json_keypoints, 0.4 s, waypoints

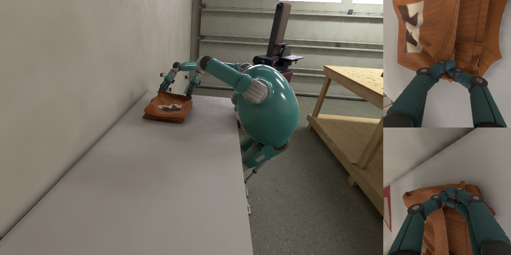R 707 -118 97, 45 56 -70, -1 -78 -62, 0, tips 0 -7 145, 12 5 147, -12 2 144. L 486 -93 96, 30 50 -81, 5 -86 -51, 0, tips 0 7 144, 12 8 143, -12 -6 147. Base. Camera 283 1308 622, 10 -87 -49, -99 -14 4
{"right": {"points": [653.4, -184.8, 181.6, 706.9, -110.3, 103.6, 706.8, -125.9, 91.1], "thumb": [0.0, -7.3, 145.5], "index": [11.5, 5.0, 147.3], "middle": [-11.5, 1.6, 144.2]}, "left": {"points": [449.9, -153.2, 193.0, 486.6, -101.7, 90.5, 485.6, -84.6, 100.7], "thumb": [0.0, 6.7, 144.2], "index": [11.5, 8.0, 143.1], "middle": [-11.5, -6.0, 147.2]}, "base": [0.0, 0.0, 0.000]}

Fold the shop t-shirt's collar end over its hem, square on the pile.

{"right": {"points": [653.2, -187.6, 183.4, 707.0, -109.2, 108.4, 706.7, -134.7, 88.5], "thumb": [0.0, -18.7, 144.8], "index": [11.5, 17.7, 146.2], "middle": [-11.5, 18.0, 146.2]}, "left": {"points": [450.3, -156.7, 194.7, 487.3, -113.0, 87.8, 485.3, -82.2, 105.6], "thumb": [0.0, 19.6, 145.4], "index": [11.5, -15.5, 146.1], "middle": [-11.5, -18.5, 146.5]}, "base": [0.0, -0.3, 0.000]}
